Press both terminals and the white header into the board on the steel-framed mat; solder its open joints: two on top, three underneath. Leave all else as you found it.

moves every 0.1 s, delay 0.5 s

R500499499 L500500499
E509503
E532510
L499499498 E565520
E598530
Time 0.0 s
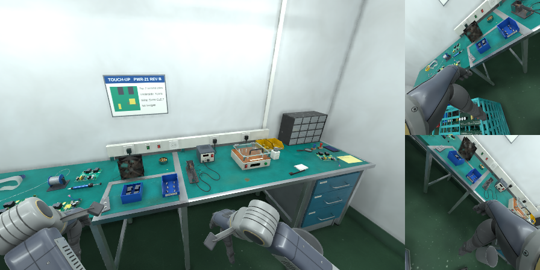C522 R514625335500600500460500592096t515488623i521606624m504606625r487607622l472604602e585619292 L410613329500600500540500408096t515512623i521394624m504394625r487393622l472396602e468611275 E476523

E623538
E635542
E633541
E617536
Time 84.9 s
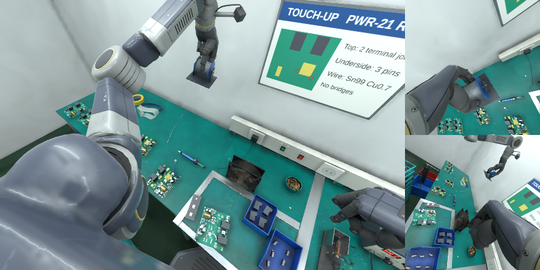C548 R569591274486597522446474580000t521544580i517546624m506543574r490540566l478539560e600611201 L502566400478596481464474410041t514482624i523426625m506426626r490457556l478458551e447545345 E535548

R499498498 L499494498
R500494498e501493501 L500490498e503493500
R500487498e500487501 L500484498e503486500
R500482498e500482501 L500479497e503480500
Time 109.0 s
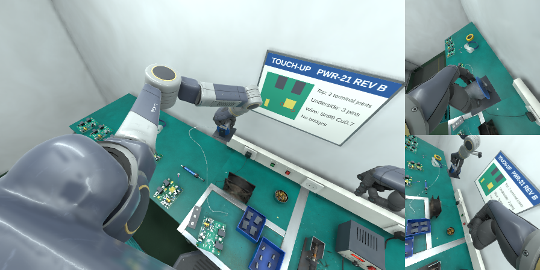C548 R603603293496599513475486596000t521544580i517546624m506543574r490540566l478539560e605607204 L526632388516599506584490447041t516483624i524426625m506426625r490457556l478458551e470557346 E535548

R499518499e501519501 L499515499e501519500
R499517498e501518501 L499514499e501518500
R499518498e500519501 L499515499e501519500
R499518498e500519501 L499515498e501519500
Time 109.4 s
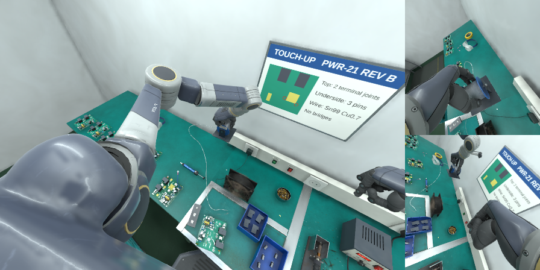C548 R603604293496599513475487596000t521544580i517546624m506543574r490540566l478539560e604608203 L526634388516599506584490447041t516483624i524426625m506426625r490457556l478458551e470558346 E535548

R499517498e501518501 L499515498e501518500
R499517498e501518501 L499514498e501517500
R499517499e501518501 L499514498e501518500
R499518499e501518501 L499514499t504458485i497522494e501518500
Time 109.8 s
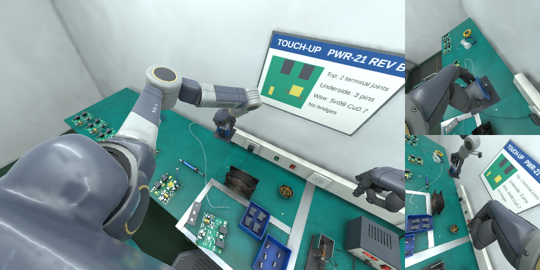C548 R603605293496599513475486596000t521544580i517546624m506543574r490540566l478539560e604608203 L526634388516599506584490447041t516483624i524426625m506426625r490457556l478458551e470558346 E535548

R499518498e501519501 L499515499e501518500
R500518498e501519501 L499515499e501519500
R499518499e501519501 L499515498e501519500
R499518499e501519501 L499515498e501519500
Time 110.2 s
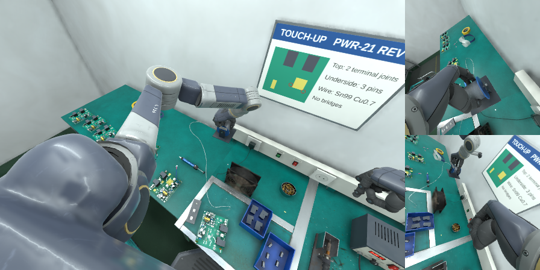C548 R603605293496599513475486596000t521544580i517546624m506543574r490540566l478539560e604607203 L526634388516599506584490447041t516483624i524426625m506426625r490457556l478458551e470557346 E535548

R499518498e501519501 L499515498e501519500
R499518498e501519501 L499515499e501519500
R499520498e500520501 L499517499e501520500
R499520499e500520501 L499517499e501519500
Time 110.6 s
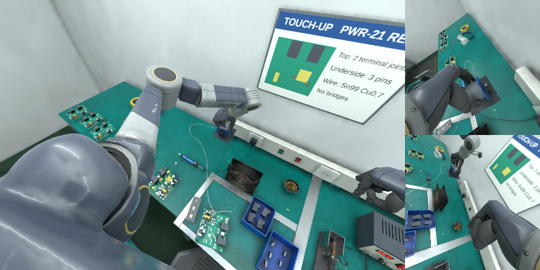C548 R603604293496599513475486596000t521544580i517546624m506543574r490540566l478539560e604608204 L526634388516599506584490447041t516483624i524426626m505427625r490457556l478458551e470558346 E535548

R500518499e501519501 L499516498e501519500
R500519498e501519501 L499515498t503458484e501519500
R499518498e501520501 L499515498e501519500
R499519499e501520501 L499516499e501519500
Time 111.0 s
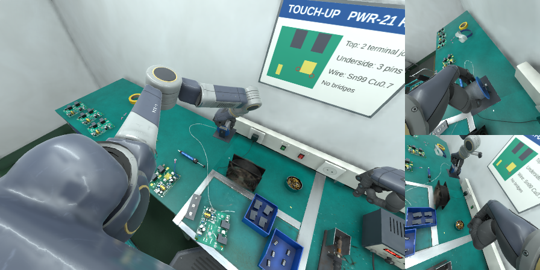C548 R603604293496599513475486596000t521544580i517546624m506543574r490540566l478539560e604607204 L526634388516599506584490447041t516483624i524426626m505427625r490457556l478458551e470557347 E535548

R499519499e501520501 L499516499e501520500
R499520498e500521501 L499517499e501521500
R499519498e500520501 L499516498e501520500
R499519499e500519501 L499516498e501519500
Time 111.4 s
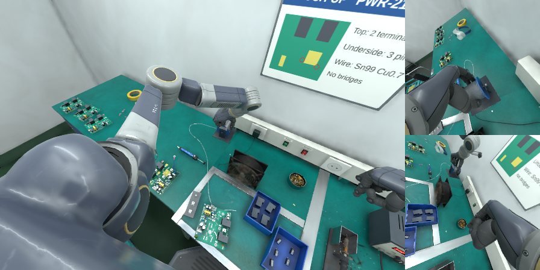C548 R603605293496599513475486596000t521544580i517546624m506543574r490540566l478539560e604607204 L526634388516599506584490447041t515483624i524426626m505427625r490457556l478458551e470557347 E535548

R499518499e500519501 L499516499e501518500
R499518499e501518501 L499515499e501518500
R499518498e501519500 L499515499e501519500
R500519498e501519500 L499515499e501519500
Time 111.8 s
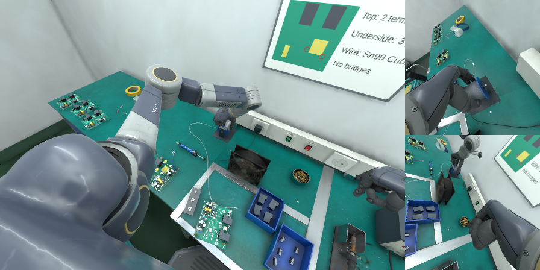C548 R603604293496599513475486596000t521544580i517546624m506543574r490540566l478539560e604608204 L526634388516599506584490447041t514483624i524426625m505426625r490457556l478458551e470558347 E535548

R500517499e502519501 L499514499e500518500
R499513499e504516503 L499510498e500516500
R499509499e503512502 L499506498e500513500
R499506498e501507501 L499503499e500507500
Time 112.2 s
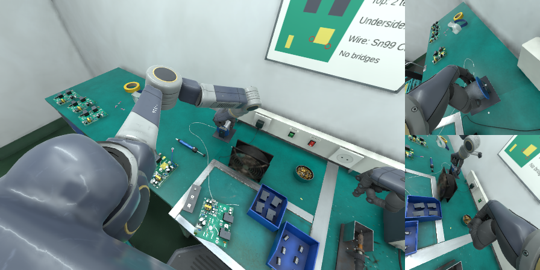C548 R603605293496599513475487596000t521544580i517546624m506543574r490540566l478539560e604608204 L526634388516599506584490447041t514483624i524426625m505426625r490457556l478458551e470558347 E535548

Re500503500
hold
hold
hold
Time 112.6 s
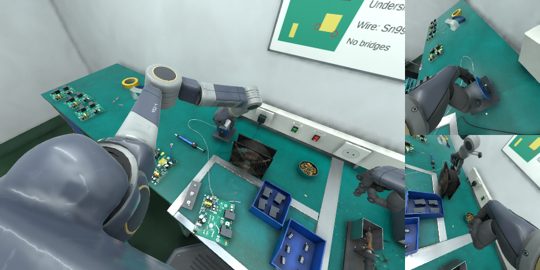C548 R603603293496599513475486596000t521544580i517546624m506543574r490540566l478539560e605606204 L526632388516599506584490447041t514483624i524426626m505426625r490457556l478458551e470557347 E535548

L496498504
L492498510
L490498513500499499500
L490499514
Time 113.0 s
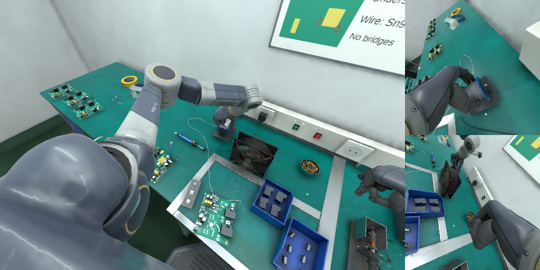C548 R603603293496599513475486596000t521544580i517546624m506543574r490540566l478539560e605605204 L526632388516599506584490447041t514483624i524426625m505426625r490457556l478458551e470556347 E535548

L490499514
L490498514500499500500
L491498514
L490498513501499500500
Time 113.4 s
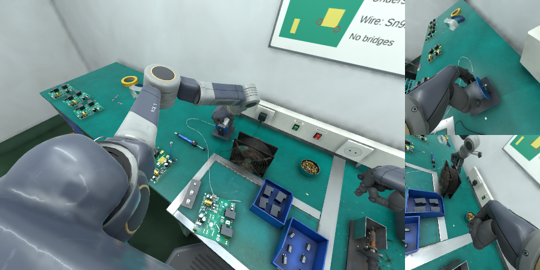C548 R603603293496599513475487596000t521544580i517546624m506543574r490540566l478539560e605606204 L524633392516598506584489447041t514483624i524426625m505426625r490457556l478458551e469557347 E535548

L490498513
Re500501501 L490498513e503501500
L492498512500499500500e503500499
L493497510e504500500
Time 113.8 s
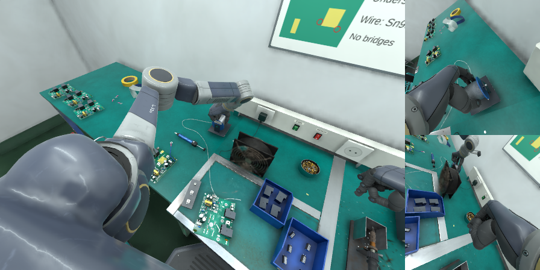C548 R603603293496599513475487596000t521544580i517546624m506543574r490540566l478539560e605606204 L520634399517598506585489448041t514483624i524426625m505426625r490457556l478458551e468558347 E535548

L495497505
hold
hold
hold
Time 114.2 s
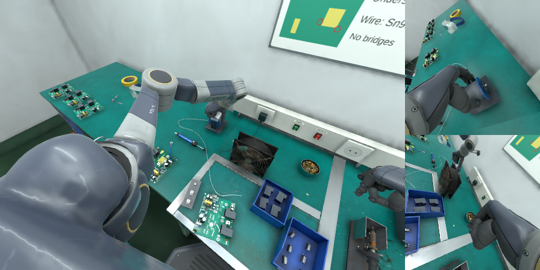C548 R603603293496599513475486596000t521544580i517546624m506543574r490540566l478539560e605606204 L516634405516598506585489449041t514483624i524426626m505426625r490457556l478458551e468559347 E535548

hold
L500496498
L501496498
hold
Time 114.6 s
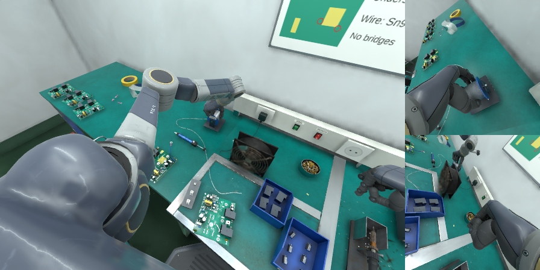C548 R603602293496599513475487596000t521544580i517546624m506543574r490540566l478539560e605605204 L515634407516598506585489449041t514483624i524426625m505426625r490457556l478458551e468559347 E535548

hold
hold
L498497505500498500500
L498497510500496500500
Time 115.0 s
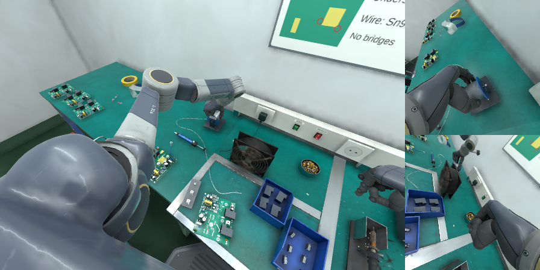C548 R603602293496599513475487596000t521544580i517546624m506543574r490540566l478539560e605605204 L516634407516598507585489449041t514483624i524426626m505426625r490457556l478458551e468559347 E535548

L499499509500496500500
L499500506
L499501502501499500500
L499505500t503467491i499517496m500517494
Lt501488498i500506499m500506498
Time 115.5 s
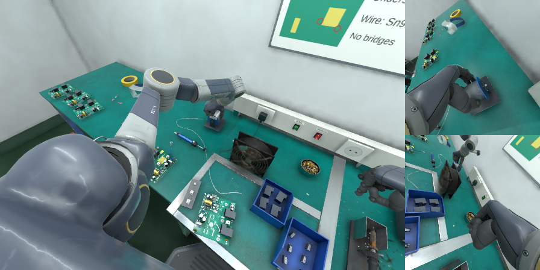C548 R603602293496599513475487596000t521544580i517546624m506543574r490540566l478539560e605605204 L515635409516598507587489451041t514483624i524426625m505426625r490457556l478458551e470560347 E535548

L499499498t500501500i500499500m500499500
R500500500 Lt500502500i499498500m500498500
Lt500502500i500497500m500497500
Lt500503500i500496500m500496500
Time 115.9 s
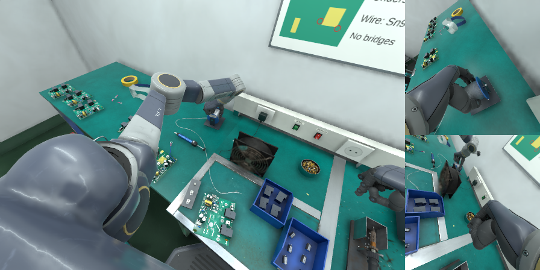C548 R603602293496599513475487596000t521544580i517546624m506543574r490540566l478539560e605605204 L516637411516598508588489454041t514483624i524426626m505426625r490457556l478458551e473562346 E535548

Lt500510499i500489500m500489500r500502504l501502504
Lt500509500i500490500m500490500l500501503
Lt500505500r500502507l501502506
Ll500501503
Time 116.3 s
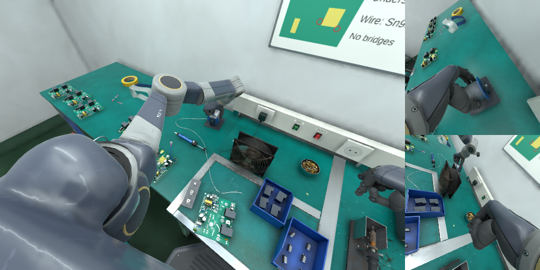C548 R603602293496599513475486596000t521544580i517546624m506543574r490540566l478539560e605605205 L515637412516598508588490454046t515486624i523424626m506424626r490457556l478458551e473563346 E535548

Lr500500504l500500503
Lr500500502l500500502
Lr500500502
Lt501499500m501500500r500500502
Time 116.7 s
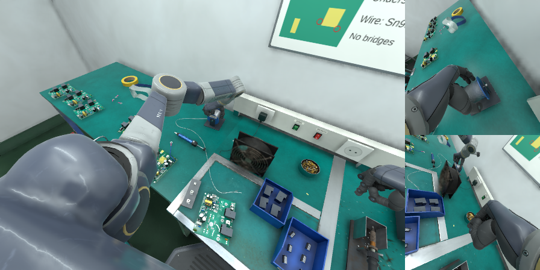C548 R603602293496599513475486596000t521544580i517546624m506543574r490540566l478539560e605605205 L515637412516598508588490454065t514495624i524414626m506414626r490459559l478459554e473563347 E535548

Lr500500502l501500501
Lr500500502
hold
Lr499500502
